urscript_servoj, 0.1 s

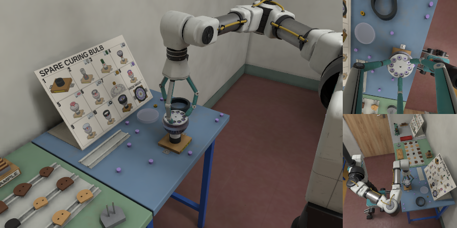R joints 98 42 -86 126 95 -94 -80, 497 -98 126, 1 0 -100, -96 29 -1, 64, tips 0 -37 199, 35 20 200, -33 20 199. Torso joints 283. Base. Camera 100 528 644, 45 -69 -57, -83 -55 0
servoj([1.7170, 0.7369, -1.4925, 2.1924, 1.6589, -1.6385, -1.3878])
rq_move(161)
set_thumb([0.000, -0.037, 0.199])
set_index([0.035, 0.020, 0.200])
set_middle([-0.033, 0.020, 0.199])
set_torso([0.283])
set_base([0.000, 0.000, 0.0000])

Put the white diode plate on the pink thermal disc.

servoj([1.7111, 0.7326, -1.4976, 2.1842, 1.6574, -1.6390, -1.3919])
rq_move(184)
set_thumb([0.000, -0.030, 0.198])
set_index([0.029, 0.016, 0.198])
set_middle([-0.026, 0.015, 0.198])
